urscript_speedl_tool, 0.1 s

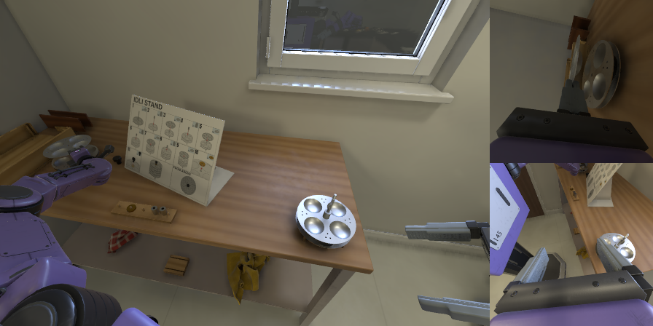R 267 321 132, -76 56 33, 32 -12 94, 94. L -666 504 635, -79 8 61, 6 100 -5, 1. Base. Head 27 41. Camera 1412, 0 66 75, 100 0 0

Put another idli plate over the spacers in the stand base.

speedl(in_tool([0.000, 0.000, 0.000, 0.00, 0.00, 0.00]), a=5) # right
rq_move(0) # right
speedl(in_tool([0.024, -0.215, -0.081, 0.00, 0.00, 0.00]), a=5) # left
rq_move(255) # left
set_base([0.000, 0.000, 0.00])
set_head([0.00, 0.00])
